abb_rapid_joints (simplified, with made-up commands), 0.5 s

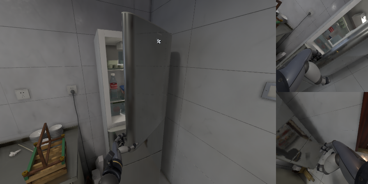R joints -24 9 0 128 25 -49 61, 426 -153 137, 37 77 -52, 82 -54 -21, 40, tips 15 20 124, 24 75 125, 6 74 125, -10 40 66, -22 39 59. L joints 5 10 -15 123 -29 -43 124, 585 169 347, 85 -52 0, -52 -85 0, 78, tips 15 -2 124, 21 -92 125, 4 -98 125, -13 -92 121, -27 -91 109. Torso joints 798. Base. Head 13 17. Camera 141 22 755, 93 22 -29, 23 -97 0
T_ROB_R: MoveAbsJ [-23.8,9.4,0.4,128.2,25.1,-48.8,61.3], v10, fine, tool0;
T_ROB_R: g_MoveTo 39.9;
T_ROB_R: Set_thumb [14.7,19.6,124.1];
T_ROB_R: Set_index [24.1,74.6,124.9];
T_ROB_R: Set_middle [6.4,74.4,125.2];
T_ROB_R: Set_ring [-9.7,40.3,65.8];
T_ROB_R: Set_little [-21.5,39.2,59.4];
T_ROB_L: MoveAbsJ [4.6,9.8,-15.1,123.2,-29.5,-43.3,123.7], v10, fine, tool0;
T_ROB_L: g_MoveTo 78.2;
T_ROB_L: Set_thumb [14.7,-1.7,124.3];
T_ROB_L: Set_index [20.9,-91.8,125.3];
T_ROB_L: Set_middle [3.9,-98.0,125.1];
T_ROB_L: Set_ring [-12.6,-92.2,121.3];
T_ROB_L: Set_little [-26.8,-90.9,108.5];
Set_torso [797.7];
Set_base [0.0,0.0,0.0];
Set_head [13.3,17.1];

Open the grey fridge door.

T_ROB_R: MoveAbsJ [-23.8,9.5,0.4,128.3,25.1,-48.9,61.4], v10, fine, tool0;
T_ROB_R: g_MoveTo 40.2;
T_ROB_R: Set_thumb [14.8,19.4,124.1];
T_ROB_R: Set_middle [5.9,74.8,125.2];
T_ROB_R: Set_ring [-9.7,40.3,66.0];
T_ROB_R: Set_little [-21.3,39.2,59.1];
T_ROB_L: MoveAbsJ [9.3,11.4,-36.7,123.9,-46.7,-56.4,139.1], v300, fine, tool0;
T_ROB_L: g_MoveTo 73.7;
T_ROB_L: Set_thumb [14.7,-2.0,124.3];
T_ROB_L: Set_index [20.8,-92.1,125.7];
T_ROB_L: Set_middle [3.9,-89.0,125.3];
T_ROB_L: Set_ring [-12.5,-92.3,121.3];
T_ROB_L: Set_little [-28.3,-93.7,107.5];
Set_torso [796.9];
Set_base [-0.4,0.0,0.0];
Set_head [13.4,17.2];
